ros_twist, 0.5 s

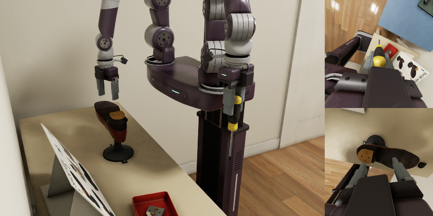R 291 -226 280, 0 2 -100, 30 -95 -2, 76. L 180 397 420, 0 0 -100, 99 14 0, 29. Base. Camera 798 1023 795, -48 -78 -40, -85 53 -1

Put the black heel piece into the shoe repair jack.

right_twist: {linear: {x: -0.066, y: -0.263, z: -0.005}, angular: {x: 0.01, y: 0.00, z: -0.53}}
right_gripper: {position: 0.076}
left_twist: {linear: {x: 0.000, y: -0.001, z: 0.000}, angular: {x: 0.00, y: 0.00, z: 0.00}}
left_gripper: {position: 0.000}
cmd_vel: {linear: {x: 0.000, y: 0.000}, angular: {z: 0.000}}
